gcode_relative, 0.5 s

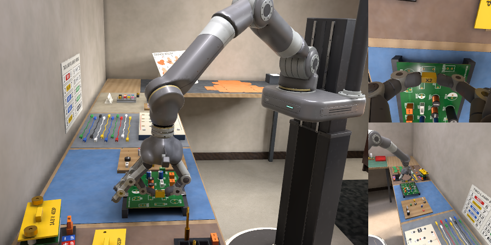R 707 197 49, 3 -2 -100, 94 -34 3, 23, tips 0 -25 158, 30 116 164, 0 21 160, -30 116 165. Base. Camera 1043 994 518, -43 -85 -29, -90 44 3

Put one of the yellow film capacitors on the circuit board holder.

G91 G1 X0.8 Y0.8 Z-2.2 A0.0 B0.0 C0.3 S20.0
